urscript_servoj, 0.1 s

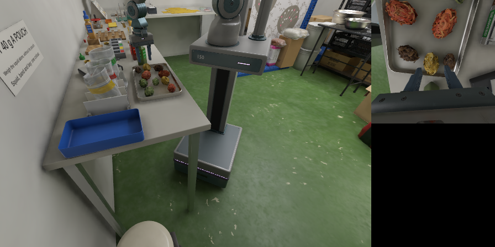R joints 60 37 -14 125 25 20 31, 181 -384 893, 0 0 -100, 80 -59 0, 49. Torso joints 601. Base. Camera 938 191 1236, -69 -30 -66, -40 92 0
servoj([1.0512, 0.6475, -0.2488, 2.1850, 0.4387, 0.3528, 0.5411])
rq_move(142)
set_torso([0.601])
set_base([0.000, 0.000, 0.0000])

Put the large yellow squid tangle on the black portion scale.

servoj([1.0499, 0.6485, -0.2513, 2.1980, 0.4590, 0.3412, 0.5631])
set_base([0.000, 0.000, -0.0004])
